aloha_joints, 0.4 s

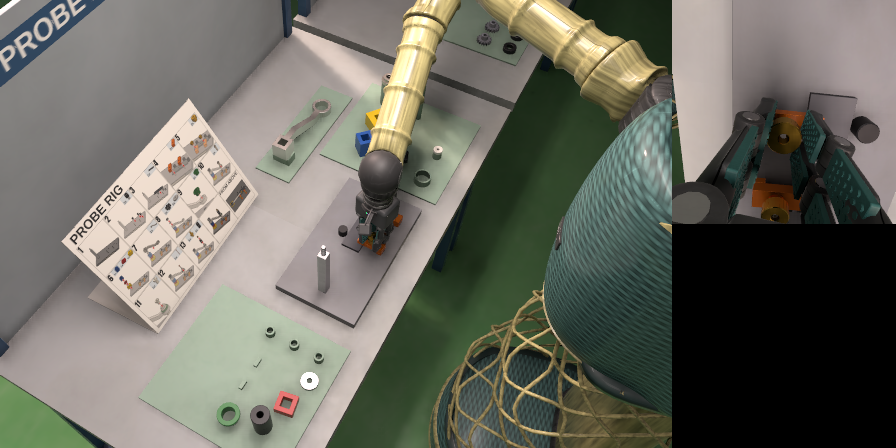R joints 98 35 64 125 83 69 -158, 548 -51 63, -1 0 -100, 93 -38 0, 25. Torso joints 749. Base. Camera 401 727 1281, 16 -53 -83, -95 -31 1
[1.705, 0.616, 1.112, 2.184, 1.444, 1.200, -2.759, 0.22, 0.749, 0.000, 0.000, 0.000]

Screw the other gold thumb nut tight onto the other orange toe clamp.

[1.688, 0.624, 1.133, 2.180, 1.449, 1.215, -2.222, 0.11, 0.748, 0.000, 0.000, 0.000]
